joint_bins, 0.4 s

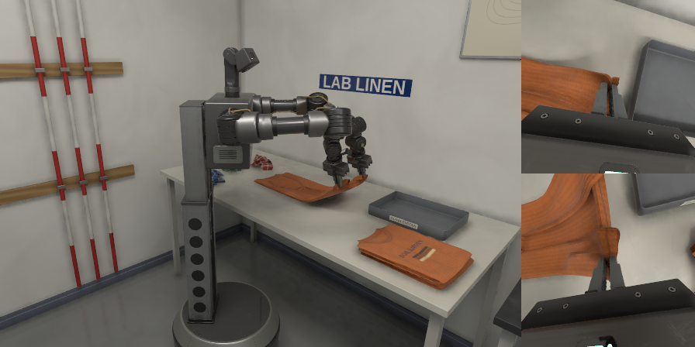R joints 97 9 -109 100 -54 -12 -45, 536 14 157, 26 29 -92, 70 -71 -3, 8. L joints 96 -1 -118 60 -77 -8 17, 681 154 158, 33 34 -88, 70 -71 -2, 6. Torso joints 780. Base. Camera 195 -1554 736, -1 95 -32, 100 2 1

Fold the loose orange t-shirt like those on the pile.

149 123 138 131 109 148 144 17 156 133 115 148 135 157 136 17 129 128 128 128
